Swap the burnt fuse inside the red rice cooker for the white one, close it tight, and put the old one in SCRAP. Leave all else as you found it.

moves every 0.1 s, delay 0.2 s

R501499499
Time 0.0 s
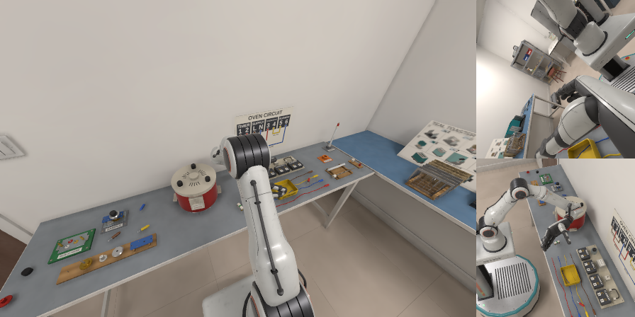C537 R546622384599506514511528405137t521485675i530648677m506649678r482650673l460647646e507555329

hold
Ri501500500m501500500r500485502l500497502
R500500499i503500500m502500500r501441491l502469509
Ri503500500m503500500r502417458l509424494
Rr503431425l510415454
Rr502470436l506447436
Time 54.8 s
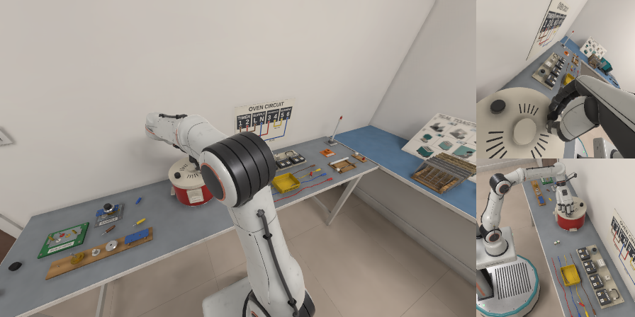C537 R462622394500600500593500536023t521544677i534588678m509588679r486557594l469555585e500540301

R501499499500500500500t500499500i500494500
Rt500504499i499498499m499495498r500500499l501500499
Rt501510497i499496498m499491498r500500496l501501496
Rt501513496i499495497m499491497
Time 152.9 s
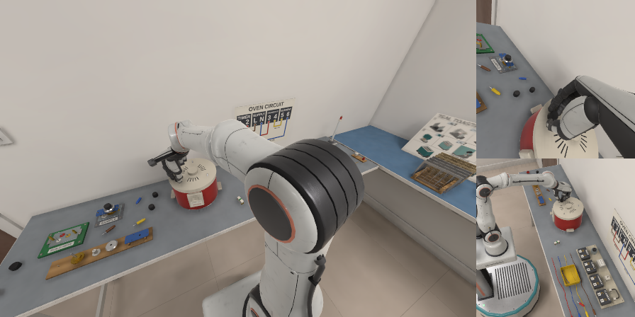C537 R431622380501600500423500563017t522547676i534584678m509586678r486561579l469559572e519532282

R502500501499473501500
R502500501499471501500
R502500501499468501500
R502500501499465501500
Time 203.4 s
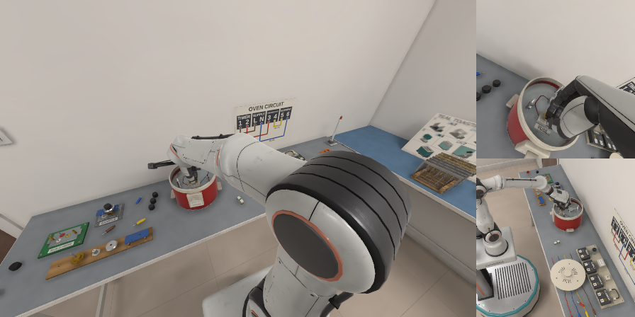C537 R448626383499600506477494597008t522549676i534578678m510578678r486560579l469559572e524531274

R501488499
R503482500501501501500
R507479501502503503500
R516478504502507504500
R526480507502511504500
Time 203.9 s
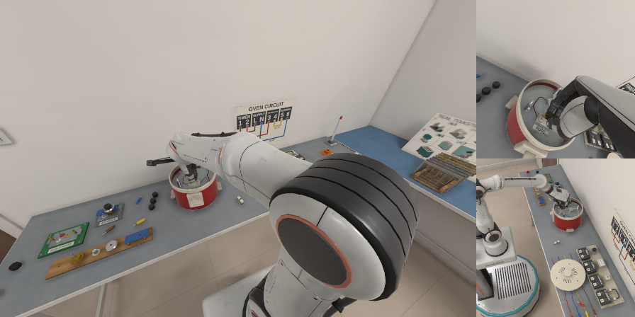C537 R449621383498600507479493597008t522549676i534578678m510578678r486560579l469559572e527531271

R536485511501516504500
R543492513500519504500
R549500515499523504500
R550505515499525504500
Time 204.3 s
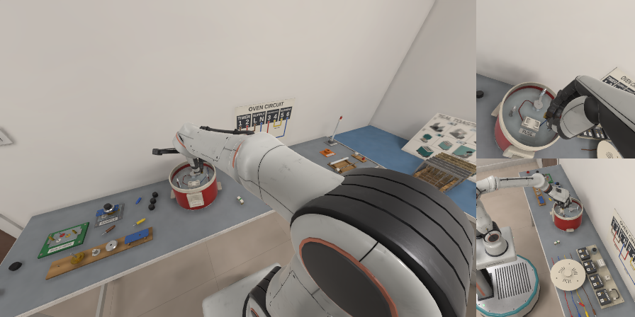C537 R461614387492599510498490599008t522549676i534578678m510578678r486560579l469559572e530531266

R549511515499526503500
R548516515499526501500
R546522514498526500500
R545527514498526500500
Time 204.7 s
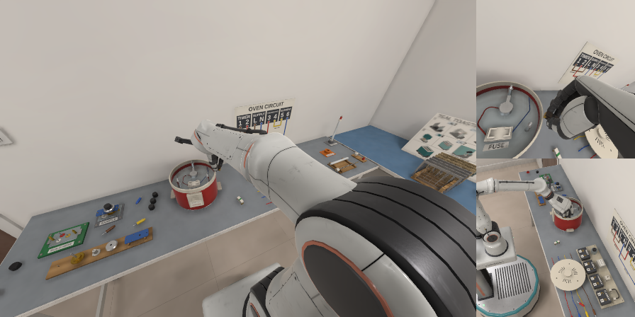C537 R479616393489599511530493595008t522549676i534578678m510578678r486560579l469559572e529531265

R541534513498526499500
R537539512497525497500
R530542510497521496500
R523544508497517495500
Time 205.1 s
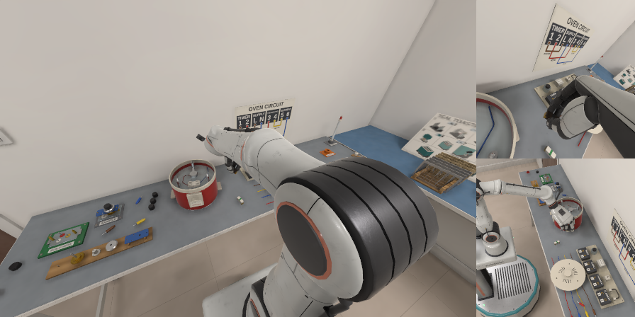C537 R498627399491599511563497577008t522549676i534578678m510578678r486560579l469559572e525531274

R515542505497513495500
R510539503497510495500
R505533502497507496500
R503528501497505496500
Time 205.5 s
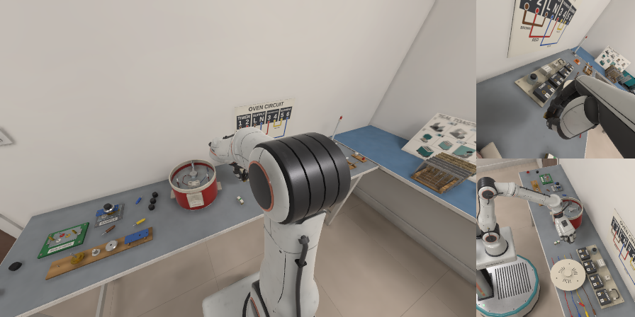C537 R509647403499600507582497557008t522549676i534578678m510578678r486560579l469559572e517534293

R501521500
R501516499499501499500
R500509499
R500504500
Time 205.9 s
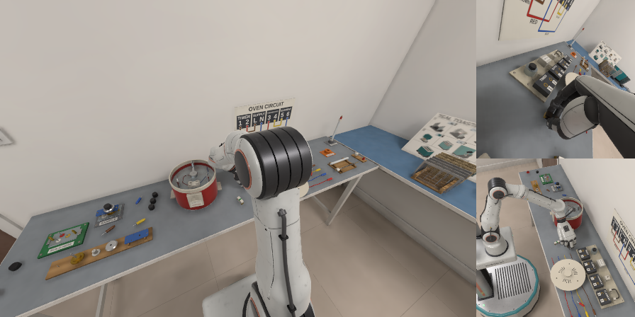C537 R510659403504600503585495552008t522549676i534578678m510578678r486560579l469559572e514537302

R500501499t504532487r500501500
hold
hold
Rt503525491i497488495m498488494
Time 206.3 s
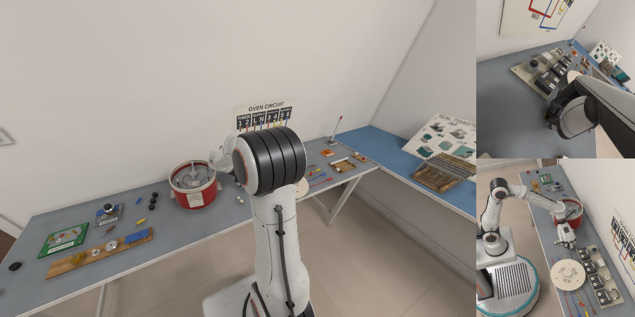C537 R510661403504600503586495552008t522549676i534579678m510579678r486561580l469560572e513538303

Rt501508498i499496499m499496499
Rt500499500i500501500m500501500
Rt500499500i500501500
Rt500499500i500502500m500502500
Rt500498500i500502500m500502500
Rt500495500i500507500m500507500r500499502l500499502
Rt500492500i500509499m500510499r500500505
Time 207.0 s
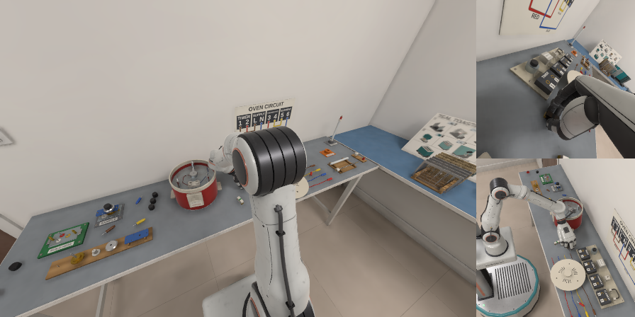C537 R510661403504600503586495551014t522547676i534581679m510581679r486561580l469560572e513538303

Rt499495500m499508499r500499506l501497507
Rt499500500i500504500m499503500r500495506l501499504
Rr500496506l501498507
Rr500499507l501499506
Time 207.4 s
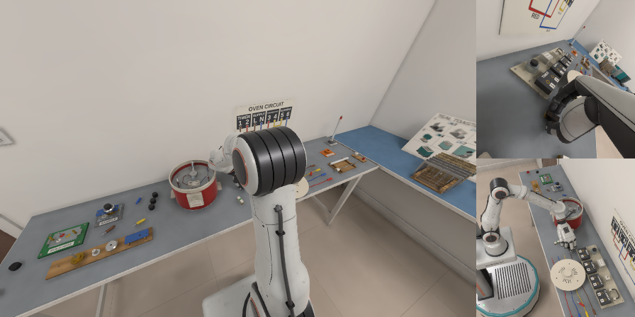C537 R510661403504600503586495551029t521540676i534590678m509591678r486558586l469557578e513538303

R501498500
Rr500500502
R501498499r500500501l500500501
hold
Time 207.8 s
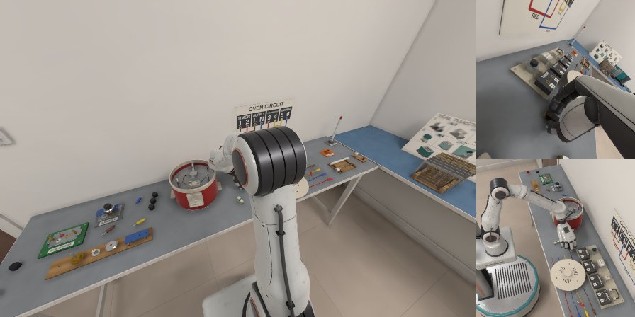C537 R510660403504600503586495552027t521542676i534591678m509590678r486557593l470556584e514538303

hold
hold
R500494500
R500488499t500499500i500501500m500501500
R500482499501500500500
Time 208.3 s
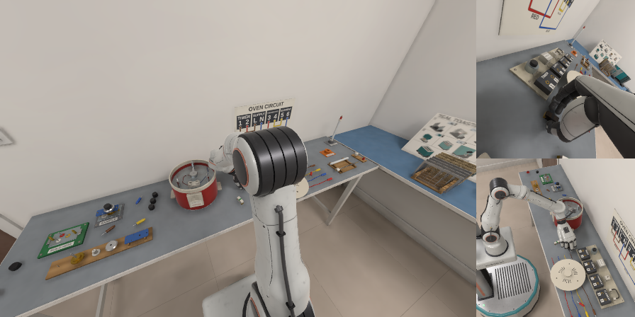C537 R510660403504600503586495552027t521542676i534591678m509590678r486557594l469556584e514538302

R500478497
R499476490502500501500
R498476479503500502500
R496483466503500501500
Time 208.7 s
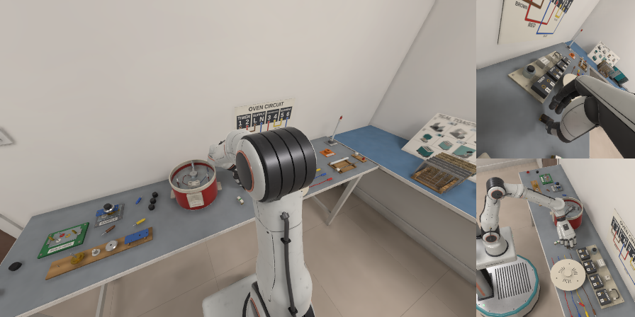C537 R510652402504600504586495551029t521541676i534592678m509591678r486557594l469556584e515536298

R494492458
R493502458
R494508462498499499500
R495513471496498498500
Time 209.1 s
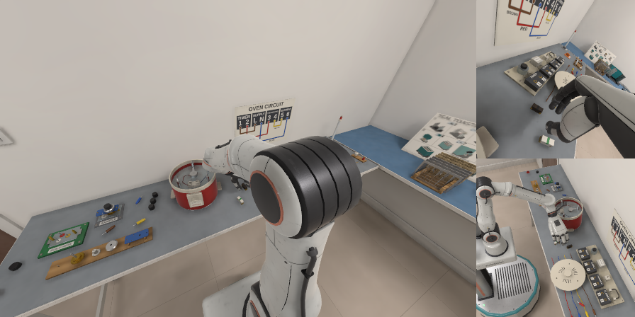C537 R507647386503600508586494551029t521541676i534592678m509591678r486557594l469556584e521532281

R497514481495499498500
R498513490
R500510496
hold
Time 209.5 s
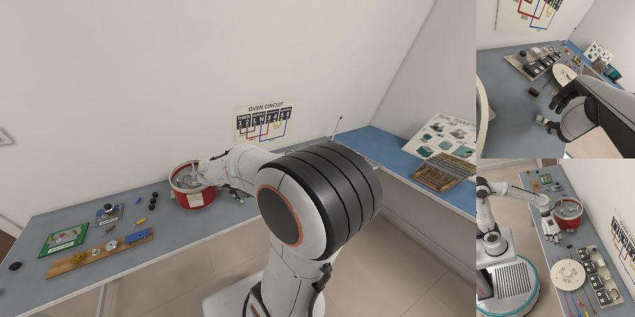C537 R506652377505600504585493553029t521541676i534592678m509591678r486557594l469556584e521532280

R500501500
hold
hold
R500501502500499500500m500499500
R498503504500498500500t500501500i500499500
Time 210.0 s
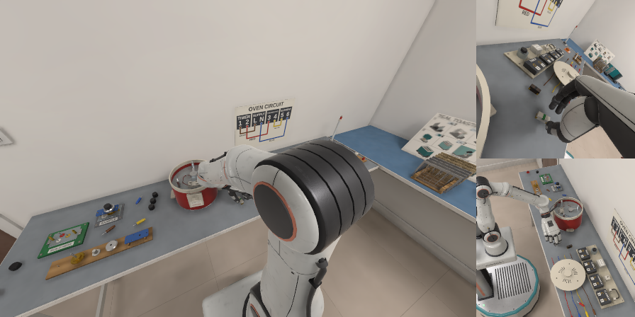C537 R506654376505600503585494553029t521541676i534592678m509591678r486557594l469556584e521532281

R497505505500497500500
R496506506500496500500
R497508505500497500500
R498509503500498501500
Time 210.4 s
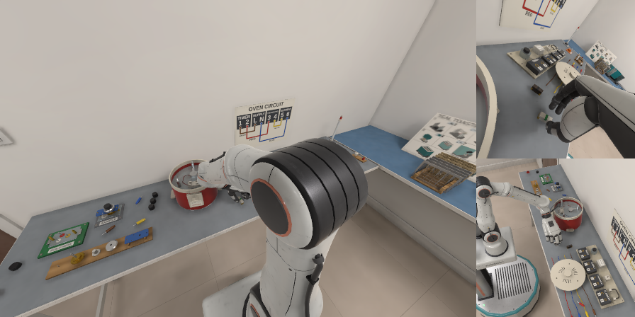C537 R505655378505600503583494555028t521542676i534591678m509590678r486557594l469556584e520532282

R499509502
R500507500
R501504500
R501502500
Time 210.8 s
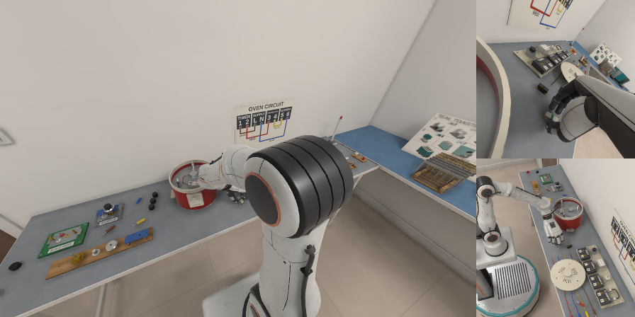C537 R503659380504600503581495558027t521542676i534591678m509590678r486557594l469556584e518533285

hold
hold
Rt500502500i500497500m500497500
Rt500504500i500495500m500494500
